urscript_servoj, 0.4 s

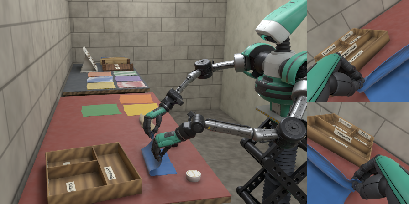R joints 84 27 -98 76 45 -33 65, 653 -17 90, 16 24 -96, 95 22 21, 0, tips 17 45 123, 23 57 126, 4 53 125, -12 49 121, -28 51 109. L joints 45 36 -34 78 55 -47 6, 655 206 90, 16 -26 -95, -95 22 -22, 0, tips 12 -44 124, 21 -48 125, 3 -50 126, -13 -47 122, -27 -49 109. Torso joints 279. Base. Camera 868 1315 641, -16 -95 -28, -99 16 0
servoj([1.4613, 0.4674, -1.7118, 1.3228, 0.7925, -0.5791, 1.1332]) # right
rq_move(255) # right
set_thumb([0.017, 0.045, 0.123]) # right
set_index([0.023, 0.057, 0.126]) # right
set_middle([0.004, 0.053, 0.125]) # right
set_ring([-0.012, 0.049, 0.121]) # right
set_little([-0.028, 0.051, 0.109]) # right
servoj([0.7808, 0.6278, -0.5960, 1.3589, 0.9618, -0.8255, 0.1095]) # left
rq_move(255) # left
set_thumb([0.012, -0.044, 0.124]) # left
set_index([0.021, -0.048, 0.125]) # left
set_middle([0.003, -0.050, 0.126]) # left
set_ring([-0.013, -0.047, 0.122]) # left
set_little([-0.027, -0.049, 0.109]) # left
set_torso([0.279])
set_base([0.000, 0.000, 0.0000])

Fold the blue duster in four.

servoj([1.4637, 0.4698, -1.7354, 1.3581, 0.8354, -0.6323, 1.1003]) # right
set_thumb([0.018, 0.065, 0.113]) # right
set_index([0.020, 0.041, 0.120]) # right
set_middle([0.004, 0.047, 0.122]) # right
servoj([0.7639, 0.6604, -0.6386, 1.4109, 0.9237, -0.8682, 0.1638]) # left
set_thumb([0.018, -0.069, 0.112]) # left
set_index([0.019, -0.033, 0.117]) # left
set_middle([0.005, -0.041, 0.121]) # left
set_ring([-0.013, -0.048, 0.121]) # left
